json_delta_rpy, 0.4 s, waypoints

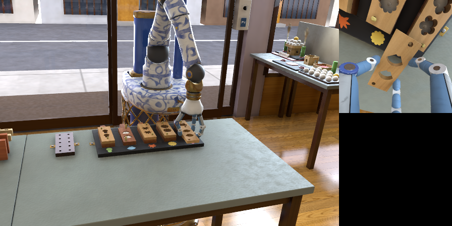R 425 48 78, 0 0 -100, 5 100 0, 61, tips 0 -43 147, 30 20 146, -31 21 146. Base. Camera 1584 -444 664, -88 30 -37, 30 95 5

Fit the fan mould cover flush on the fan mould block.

{"arm": {"position": {"x": -52.3, "y": -92.9, "z": 0.6}, "rotation": {"roll": -0.5, "pitch": 0.3, "yaw": 1.3}, "grip": 0.32, "thumb": {"thumb_x": 0.0, "thumb_y": 12.4, "thumb_z": -2.3}, "index": {"index_x": -6.3, "index_y": -6.7, "index_z": -1.8}, "middle": {"middle_x": 4.9, "middle_y": -8.0, "middle_z": -2.2}}, "base": {"forward": -0.1, "left": -0.2, "turn_left": 0.0}}
